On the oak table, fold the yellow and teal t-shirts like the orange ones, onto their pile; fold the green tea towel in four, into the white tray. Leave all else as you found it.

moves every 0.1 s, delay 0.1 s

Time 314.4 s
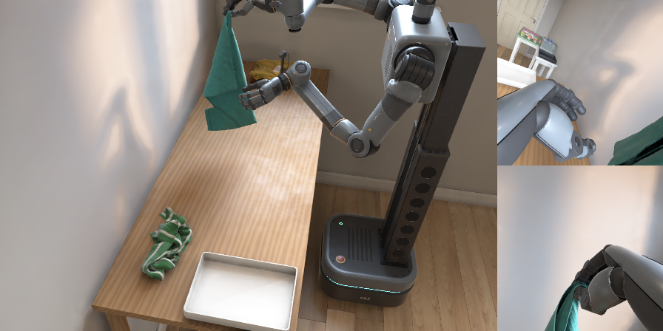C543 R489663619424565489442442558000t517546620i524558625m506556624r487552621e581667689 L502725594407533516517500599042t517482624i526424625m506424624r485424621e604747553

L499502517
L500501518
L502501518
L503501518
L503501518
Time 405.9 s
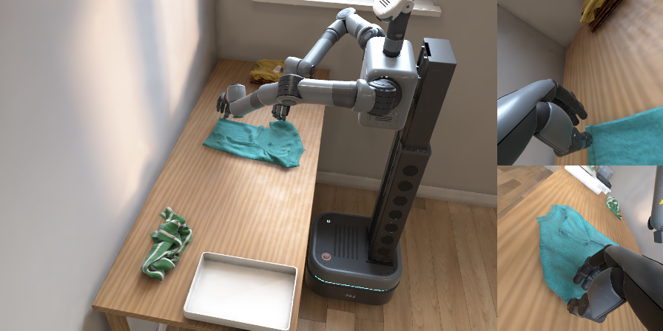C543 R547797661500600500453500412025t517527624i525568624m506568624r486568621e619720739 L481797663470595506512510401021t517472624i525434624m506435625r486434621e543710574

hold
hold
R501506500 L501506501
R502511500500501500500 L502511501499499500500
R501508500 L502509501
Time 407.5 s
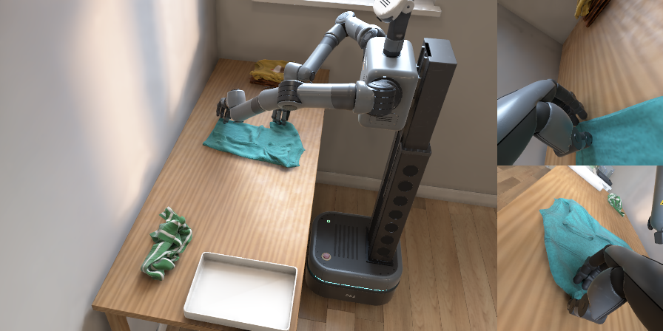C543 R547804661500600500452500412024t517526623i525567624m506568624r486568621e618724739 L480804663469595505512509401021t517472623i525434624m506435625r486434621e544717576

L500504500
hold
Ri500501501 Lt501501500
Rm500500501
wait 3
Lt501501501
Rt500502500i500499500m500499500r500495500 Lt501500500r500504500
R500502501t501508498i500495499m500497499r501493500 Lt501492498i500504499m500503499r501506500
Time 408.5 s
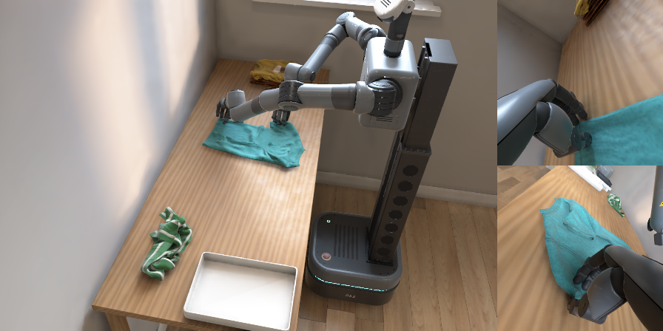C543 R547804661499600500452500412024t517526623i525567625m506567625r486568621e618724739 L480804663469595505512509401021t516472623i525434624m506435625r486434621e544718577

Rt501513497i499492498m500496499 Lt502484496i499508498m500505498
R500503501t501513497i499492498m500496499r500496500 Lt503481494i499510497m500506498
R500502501500500500500t501515495i499491497m500495498 Lt503478491i499512496m500507497r500502500
R501502501t501512496i499492498m500495499r500498500 L500502500t502486494m500506498r500502500
Rt501506498i500495499r500498500 Lt501491496i499507498m500503499r500502500
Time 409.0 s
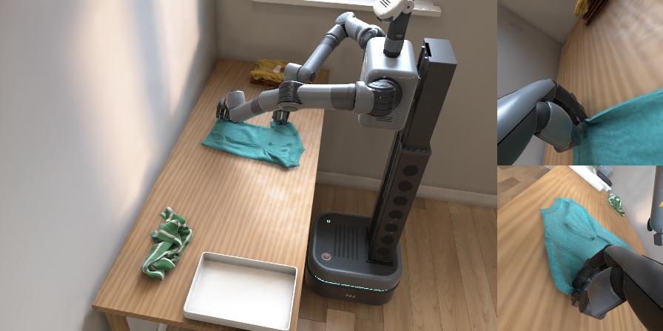C543 R547804661500600500452500412000t518542619i525558622m506561623r486560621e618724739 L480805663469595505512509401000t518456619i525442622m506442622r486440621e544718577

R500502500t500502500i500497500r500497500 L499503500t501494498i499506499m500501501r500502500
Rt500499501i500498500m500500501r500497500 L499503500t501496499i500505499r500502500
Rt500497501i500499500r500497500 Lt500500501i500503500m500499502r500502500
Rt500497502 Lt500499501i500504500r500502500
Rt500496502i500501501 Li500503500m500500501r500502500
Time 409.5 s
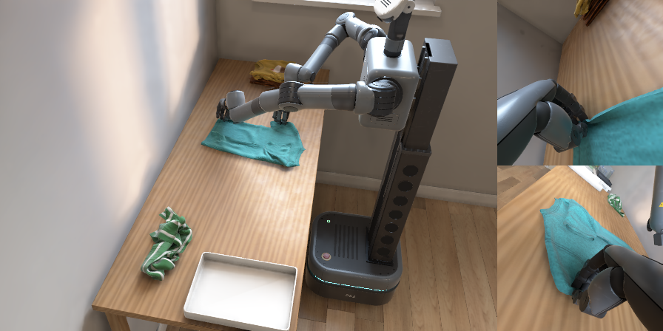C543 R547804661499600500452499412001t518541621i524557623m506559623r487556621e618724739 L480805663469595506512510401000t517457620i525442623m506443623r487443621e544718577

Rt500502500i500499500m500499500r500499500 Lt501494498i500505498m500502499r500502500
R500503501t501509497i500495499m500497500r500499500 Lt501494498i500505498m500503499r500502500
Rt502518493i499490497m500495499 Lt502488495i499509497m500504498
Rt502518492i499489496m500494498r500498500 Lt502486494i499510497m500504499
Rt503525488i499484494m500493497 Lt503478489i499516494m500505498
Rt504526486i499483493m500493497r500498500 Lt504476487i499517493m500505498r500501500
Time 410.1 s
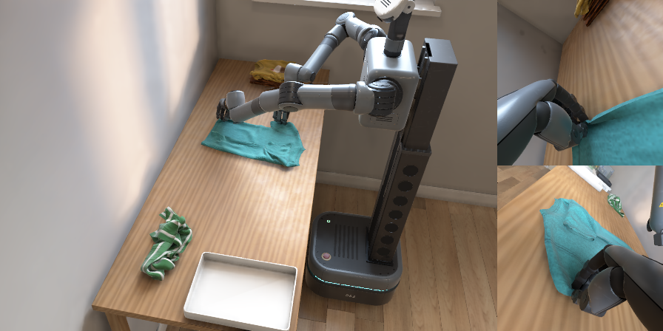C543 R547804660499600500452499412000t517541621i524556623m506555623r487555621e618724739 L480805663469595506512510401000t517457621i524443624m506447622r487446621e544718577

Rt504527486m500493497 Lt504475487i499518493
R500503501i499482492m500492497r500498500 Lm500504498r500501500
Rt505527486 Lr500501500
Ri498481492 Lt505475487i498519492m500505498r500501500
Rt505528485m500492496r500499500 Lr500501500
Lr500501500
R500503501m500491496r500499500 L499504500i498520492m500505498r500501500
Ri498481491
Li498520491r500501500
Lt505474486i498520491m500506497
hold
R500497500501499499500 L499502499501500499500
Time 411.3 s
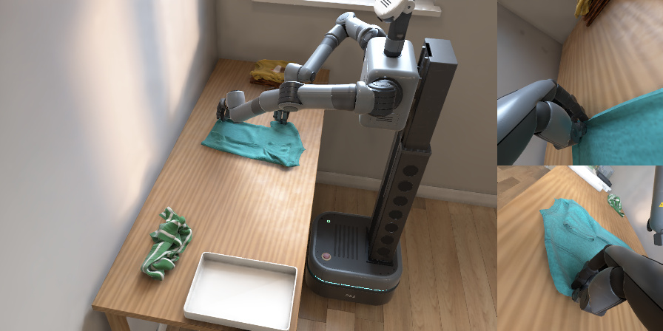C543 R547804660499600500452499412000t517542621i524556624m506554624r487551621e618724739 L480804663469595506512510401000t516455621i524443624m506449622r487449621e544718577

R499488497503498498500 L499499497504500498500
R498481494505498498500 L498496496506500497500
R497478492505498498500 L498493495507500498500t505477488i498519492m500505498
R498479490505497498500 L499492495507500498500t504483493i499515494m500503499
R497480489505497497500 L499493495507500497500t503490497i499511496m500501500r500501500
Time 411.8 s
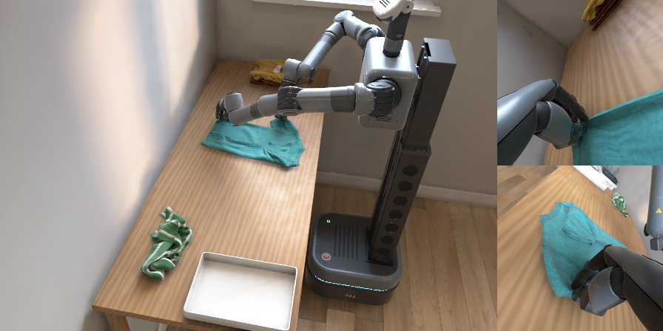C543 R546797659502600506455506411000t517542621i524556624m506554623r487551621e616722738 L479803662472595513512517402000t516455621i524442625m506449622r487449621e543721571

R496482488505498497500 L498494495508500497500t503491497
R495484487505498498500 L497496494508500498500i499511496
R494485483504498498500 L498497493507500498500
R494486481504498498500t505528485 L498496493507500497500
R494488481505498498500 L497496492507500497500
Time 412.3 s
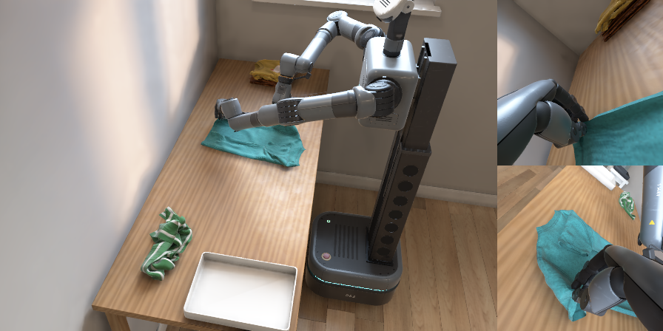C543 R544788652506599515459516410000t517542621i524556624m506554623r487551621e606722735 L479800660477594526513530406000t516455621i524442625m506448623r487450621e543726563

R493490481505498498500 L498498492507500498500
R493492480504498498500i498480491 L498499492507500498500
R493494479504498499500 L497498492507500498500
R494495479504498499500 L497498492507500498500
R493495478504498498500r500499500 L497499491507500497500
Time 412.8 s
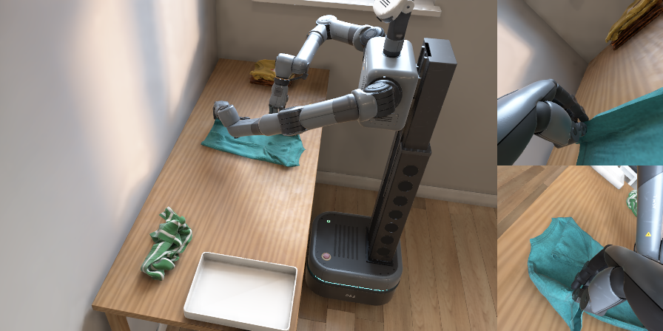C543 R541783641508597523463525410000t517542621i524555624m506554623r487551621e593723727 L477798656481590539515541410000t516455621i524442625m506448623r487450621e545731557

R492496478504498498500t505529485 L497499491507500497500
R493499478504498498500 L497500492507500498500
R493501478504498498500e478499478 L498502492507500498500
R493503478504498498500m500491496e479499477 L498501492507500498500
R493504478504498499500e481500477 L498501492507500498500
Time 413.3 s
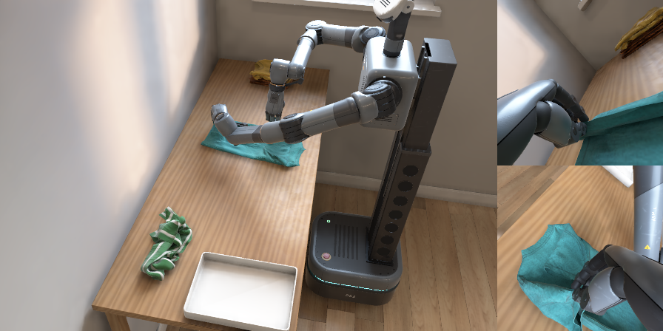C543 R537781630511594531468533411000t516543622i524556625m506554624r487550621e580724716 L476797652485585550517552416000t516455621i524442625m506448623r487450621e547737554

R493505479504498499500 L497501492507500497500
R493506479504498498500 L497502492507500497500
R493507480504498498500 L498502492507500498500
R493509480504498498500 L498503492507500498500
R494512481504498498500 L498503493507500497500
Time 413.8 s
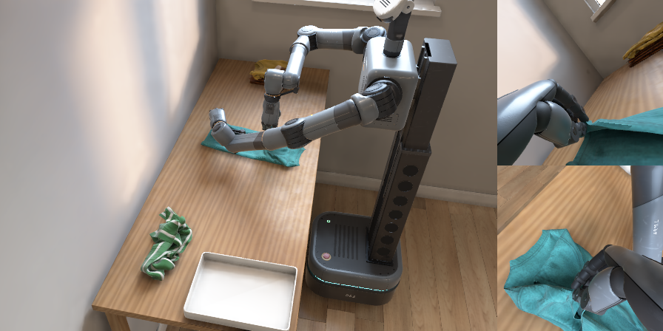C543 R533784619513591539472541413000t516543622i524556625m506554624r487550621e570725702 L475798648488578561520562424000t516455621i524442625m506448623r487450621e549742554

R494514482504498498500 L498504494508500497500
R495515484504498498500 L498505494508500498500
R496516486505498497500 L498506495508500497500
R496518488505497497500 L499507495508500497500
R497515491503498498500 L500503497506500498500
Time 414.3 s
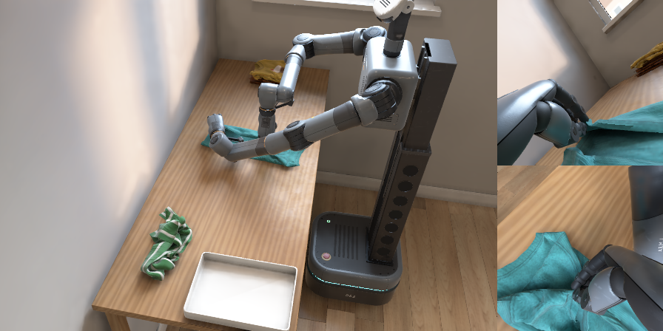C543 R530792609517586548478550416000t516543622i524556625m506554624r487550621e565727687 L473800645492569572523572434000t516455621i524442625m506448623r487450621e552748561

L500501499
R500501500
hold
hold
hold
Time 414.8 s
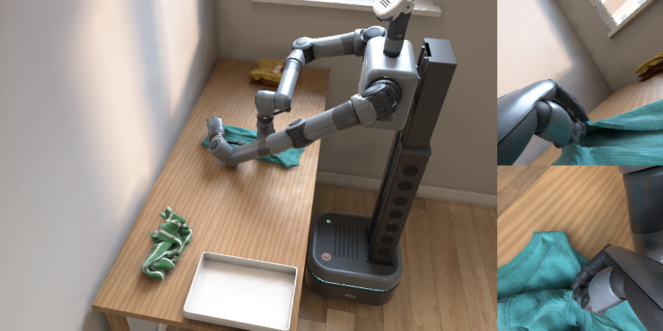C543 R530796607517585550480553417000t516543622i524556625m506554624r487550621e564729682 L473801644493565576524575438000t516455621i524442625m506448623r487450621e554751567

hold
hold
hold
Rt505524488i499483492m500493496r500502500 Lt502494498i499509497m500501500r500498500
Rt502507496i500495497m500502499r499508500 Lt502504500i500502498m500494500r499492501
R500500500501500500500t501489501i501508499m500511500r499515500 Lt501514502i501495500m500489501r499486501
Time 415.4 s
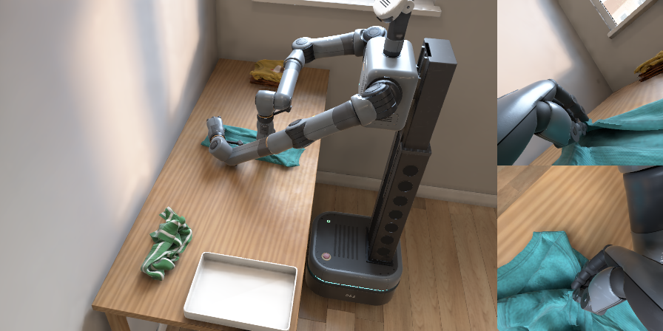C543 R530796607517585550480553417000t516543621i524556625m506554624r487551621e564729682 L473801644493565576524575438000t516455621i524442625m506448624r487449621e554751567

Rt501483502i501511500m500513501r499512500 Lt501516502i501492500m500488501r499490500
Rt501480503i501512501m500512501r499509500 Lt500514502r499491500
Rt500489502i501506501m500505501r499506500 Lt500506500
Rt500497500 Lt500502500r500497500
Rt500501500 Lm500499500
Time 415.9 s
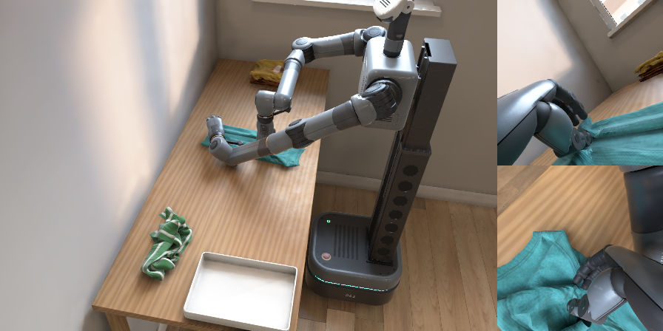C543 R530796607517584551480553418027t517525624i525568625m506568625r486567621e564729682 L473801644493565576524575438021t517472623i525434625m506435624r486434621e554751567

hold
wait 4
R500491498497500501500 L502493493498500500500t500501500i500499500m500499500r500499500
R500483497494500502500 L502483486496499502500e493490448
R500479498493500503500i500499500m500499500r500499500 L502475482494499504500t500502500i500499500m500499500r500499500
R502479502492501504500 L504474483490500504500r500499500
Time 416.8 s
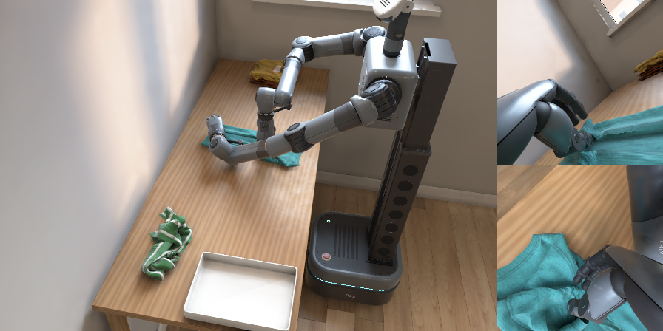C543 R529792607516587547480550416025t517526624i525568625m506568625r486568621e564728684 L474798641492567573524573436022t517472623i525434625m506434624r486434621e552749555

R503480508490503505500t500502500r500496500 L506475484487500504500i500499500m500499500r500499500
R505482514490503504500t500506499i500497499m500498499r500499500 L506478485486500505500
R505485517490503504500t500501500i500499500m500499500r500499500 L506479484486500505500t500501500i500499500m500499500r500499500
R505488517490503504500t500505498i500497499m500498499 L507480483486500504500m500499500
R505492516491503504500t500498500i500501500m500501500r500499500e517500530 L507481481487497502500i500499500m500499500r500499500
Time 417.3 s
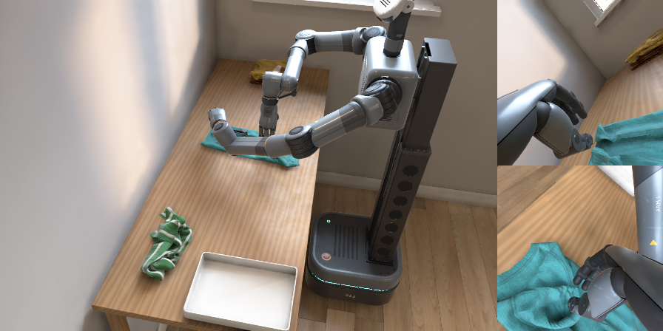C543 R531782611510595530473532409020t517530623i525565624m506566624r486566621e569727699 L476786632485582556519558421025t517474623i525433625m506433624r486432621e551734534

R505494516493503503500t500504500i500498500m500499500 L506483480489492499500
R505496516494502502500t499497501i500501501r500498500 L506484480491489498500t500501500i500499500m500499500r500499500
R504497515494501502500t500502500i500499500 L506484479491488497500
R504498516494502502500t501510497i500494498m500496499r500498500 L507485477491487497500t500502500i500499500m500499500r500499500
R505498516494502502500t500499500i500499500m500499500 L507486477491487498500
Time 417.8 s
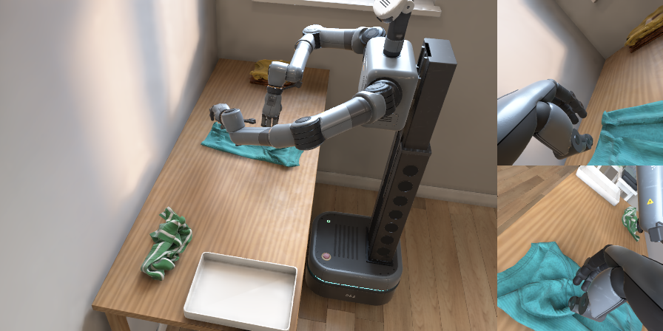C543 R533779620505599515467516407018t517531623i525564624m506565624r486564621e581728716 L480777619479592533534538414028t517475623i525431625m506431625r485431621e554710520

R505497516494502502500t500505499i500497500m500499500r500498500 L507487477491488498500i500499500m500499500r500499500
R505498516494502502500t499495502i500503501m500500501 L506487477491488497500
R504499516494501502500i500501500r500498500 L506487476491488497500t500501500i500499500m500499500r500499500
R504499515494501502500t501506498i500496499m500497499 L507488476491488497500
R503499515495502502500t500500501i500500501m500498500 L506488473492489498500
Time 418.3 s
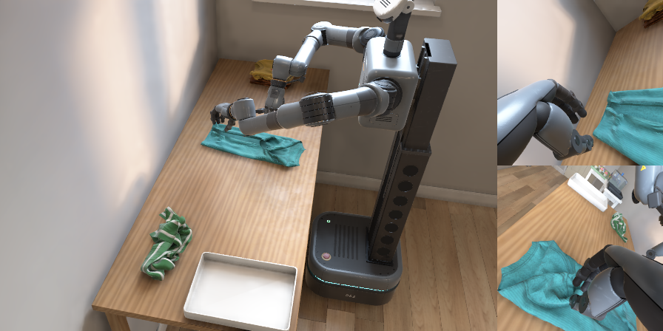C543 R535778627501600505464505407015t517532623i525563624m506563625r486562621e589728724 L483771606478597514554524419030t517476623i526430625m506430625r485430621e558690520

R503500514496501502500t500502500i500501501m500499500 L506489472495491498500
R502501512497500501500t500506498i500498499m500498499r500499500 L505491473498493498500
R502500509498500501500t500501500i500499500m500499500 L504493477500495498500
R501500507498500500500t501506499i500495499m500498500 L503494481500497499500
R501500507498500500500t501510497i499493498m500497499 L503494481500497499500
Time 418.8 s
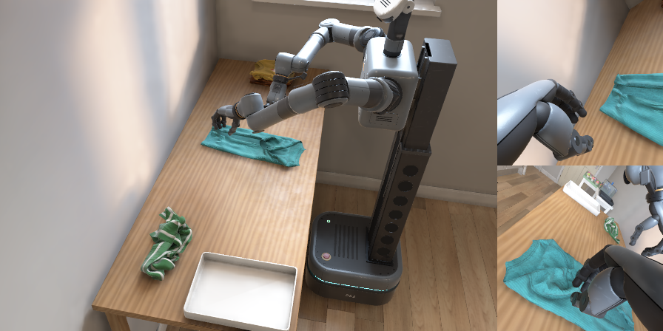C543 R537778634498600497463497407006t517538622i525560624m506560624r486560621e598727730 L486765592480598504567517428031t516477623i526430625m506430625r485429621e565675519

R502500510498500501500t500496501i500499500m500499500 L504493476500496499500
R503500512498500501500t499493502i500503501m500501501 L506492470500495498500e522503476
R503500511498500501500i500503501m500501501 L507492467500494498500e527509474
R503501510497500501500i500501501 L512496461499494496500e531509474
L510495473499496497500
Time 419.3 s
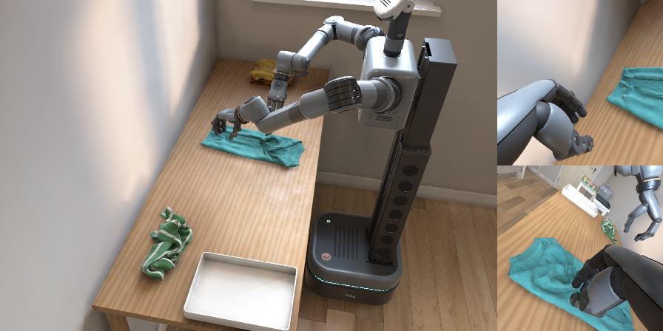C543 R538778639498600493463493408008t517535623i525559624m506560625r486560621e604726733 L488762580480598504573517433031t517477623i526430625m506430625r485429621e574676511

R501500502
L499500500
hold
hold
hold
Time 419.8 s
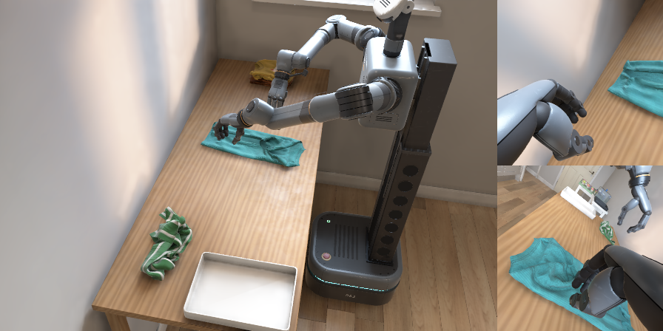C543 R538778641497600491463491408009t517534624i525559625m506560625r486560621e606725734 L490761573483598503575515436031t517477623i526430625m506430625r485429621e580676506

R502499499 L501498500
L501498500
hold
hold
hold
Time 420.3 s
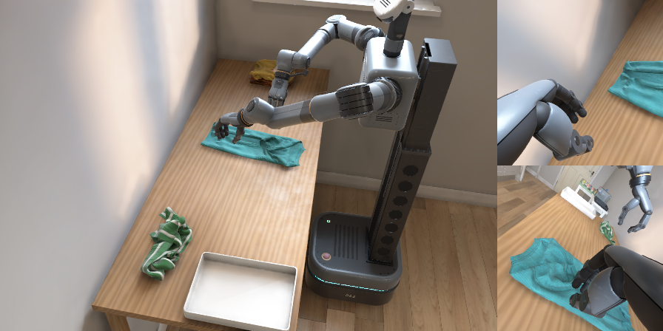C543 R538778641497600492463491408009t517534624i525559625m506560625r486560621e606725734 L490760573483598503575515436031t517477623i526430625m506430625r485429621e580676506

R499510498499500500500
R498519495498499501500
R497523494
R497523494498499501500
R498523494498498501500
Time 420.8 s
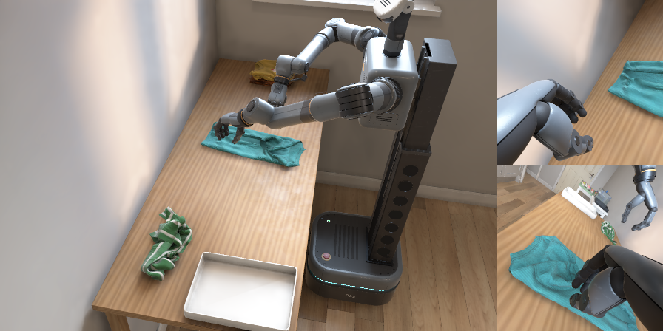C543 R537785639496599490464489407009t517534624i525559625m506560625r486560621e605729733 L490760573483598503575515436031t517477623i526430625m506430625r485429621e580676506

R498523494498498501500
R498524493
R498524493
R497518490e493510492
R496509486
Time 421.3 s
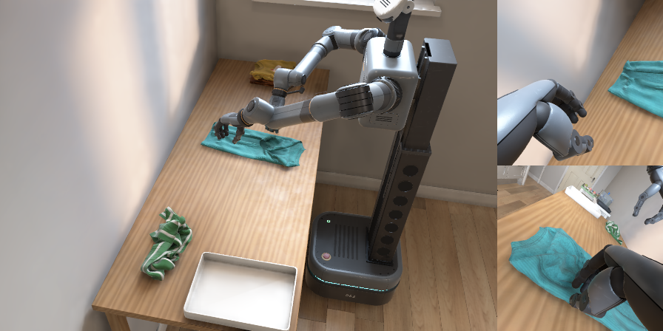C543 R536798635495599487466486407009t517534624i525559625m506560625r486560621e603737730 L490760573483598503575515436031t517477623i526430625m506430625r485429621e580676506

R495503480 L500500500
R495501475
R495500475
R495500475
R495500476
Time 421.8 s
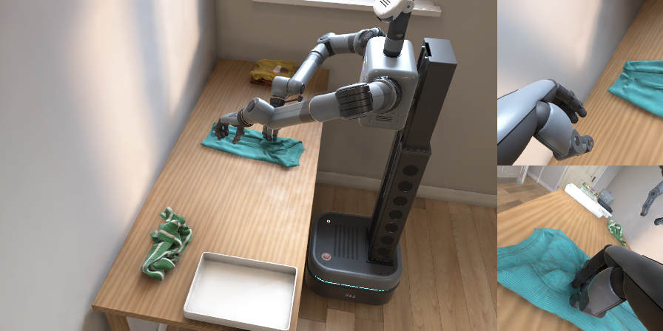C543 R534800624495599487466486407009t517534624i525559625m506560625r486560621e597743723 L490760573483598503575515436031t517477623i526430625m506430625r485429621e580676506

R496499476
R496499476
R496499475
R496499474
R496498474
